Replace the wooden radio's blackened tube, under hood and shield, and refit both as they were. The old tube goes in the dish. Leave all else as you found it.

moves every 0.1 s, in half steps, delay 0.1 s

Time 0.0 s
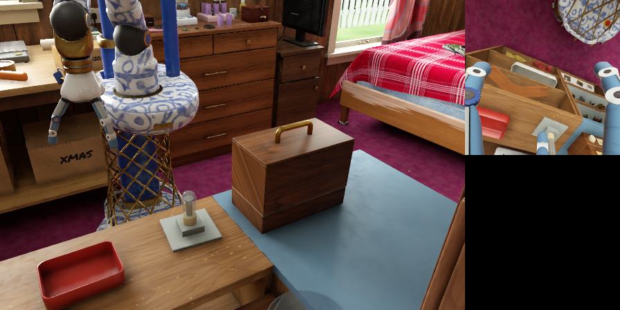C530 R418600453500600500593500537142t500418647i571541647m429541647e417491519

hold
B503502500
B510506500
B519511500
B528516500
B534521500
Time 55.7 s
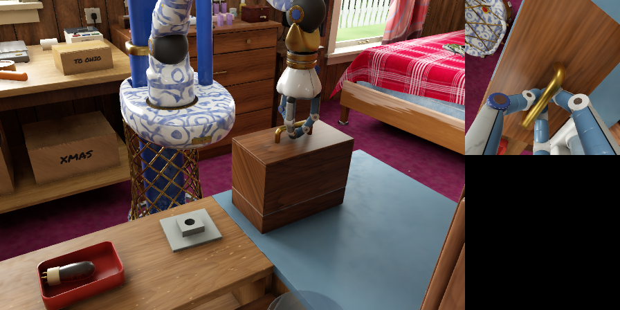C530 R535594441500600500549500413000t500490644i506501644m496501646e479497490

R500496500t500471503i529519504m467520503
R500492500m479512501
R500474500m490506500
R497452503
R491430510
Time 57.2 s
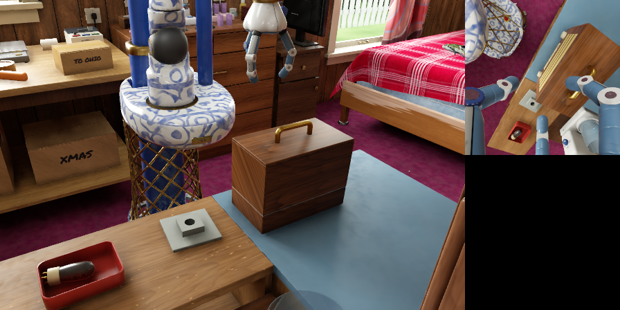C530 R517566462501600499549499413071t500456647i537522647m462522647e463484520

hold
hold
hold
hold
hold
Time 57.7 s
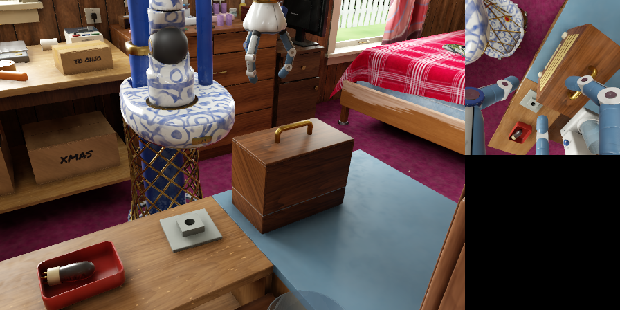C530 R517566462500600500549500413071t500456647i537522647m462522647e463484520

hold
hold
hold
hold
hold
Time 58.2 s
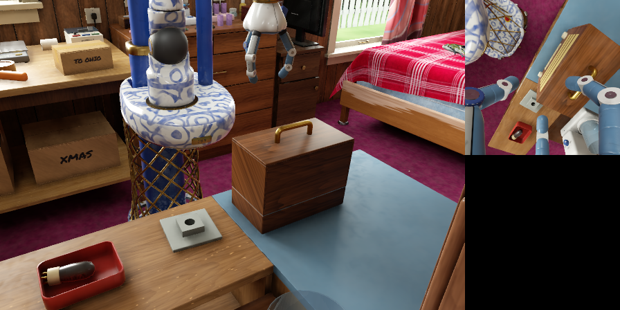C530 R517566462500600500549500413071t500456647i537522647m462522647e463484520

done
